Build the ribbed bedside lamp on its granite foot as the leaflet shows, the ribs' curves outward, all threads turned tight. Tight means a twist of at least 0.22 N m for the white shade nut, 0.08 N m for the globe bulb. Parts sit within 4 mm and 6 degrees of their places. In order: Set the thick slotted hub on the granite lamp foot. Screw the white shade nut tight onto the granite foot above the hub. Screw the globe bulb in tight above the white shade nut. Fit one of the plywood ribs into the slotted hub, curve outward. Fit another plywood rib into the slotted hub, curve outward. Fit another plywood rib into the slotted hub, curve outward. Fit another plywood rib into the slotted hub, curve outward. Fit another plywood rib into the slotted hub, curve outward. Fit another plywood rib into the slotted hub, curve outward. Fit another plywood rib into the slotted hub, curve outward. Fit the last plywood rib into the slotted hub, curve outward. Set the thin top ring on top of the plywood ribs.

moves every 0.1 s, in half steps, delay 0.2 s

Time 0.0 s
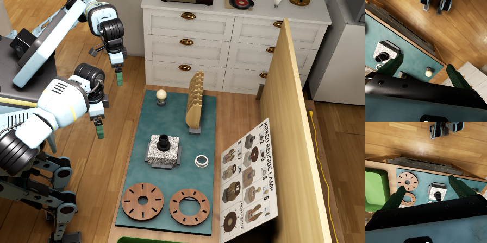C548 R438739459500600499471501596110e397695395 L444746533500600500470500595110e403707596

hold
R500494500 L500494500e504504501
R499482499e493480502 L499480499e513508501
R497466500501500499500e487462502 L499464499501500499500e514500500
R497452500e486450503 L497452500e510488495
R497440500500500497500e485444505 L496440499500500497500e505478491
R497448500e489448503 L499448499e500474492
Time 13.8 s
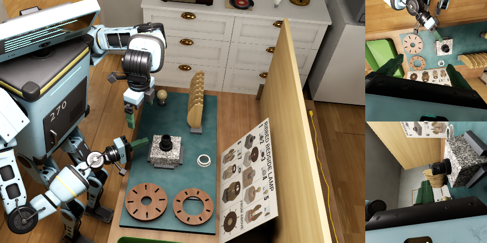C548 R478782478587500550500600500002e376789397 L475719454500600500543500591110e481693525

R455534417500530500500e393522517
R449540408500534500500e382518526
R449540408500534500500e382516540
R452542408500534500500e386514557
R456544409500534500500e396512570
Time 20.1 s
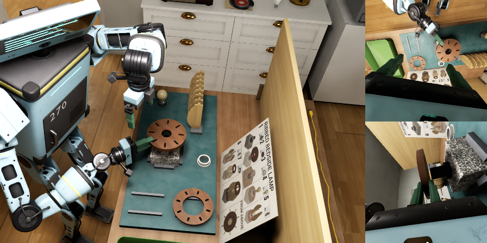C548 R483784479586500551500600500016e379790400 L475719454500600500543500591110e481693525

R500508500
R500510500
R500512500
R500510500
R500508500
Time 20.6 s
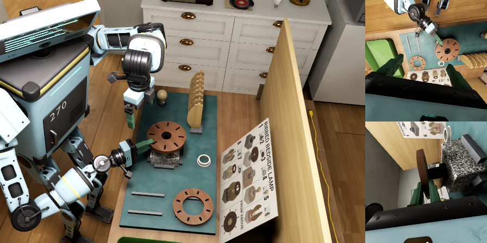C548 R483787479586500551500600500016e377791401 L475719454500600500543500591110e481693525

R500508500
R500510500
R500510500
R500510500
R500510500
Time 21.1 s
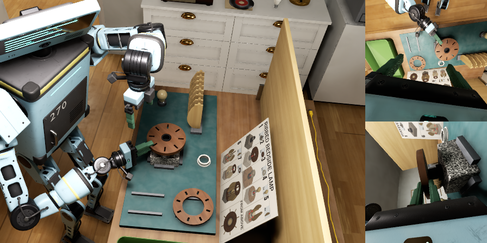C548 R483790479586500551500600500016e376793403 L475719454500600500543500591110e481693525

R500510500
R500510500
R500510500
R500510500
R500508500
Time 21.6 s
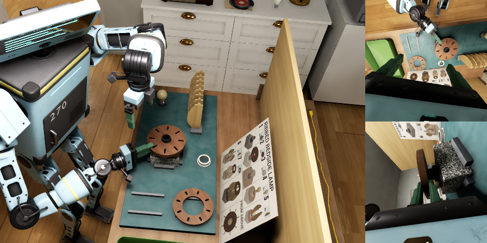C548 R483793479586500551500600500016e374794404 L475719454500600500543500591110e481693525

R500508500
R500510500
R500510500
R500508500
R500504500
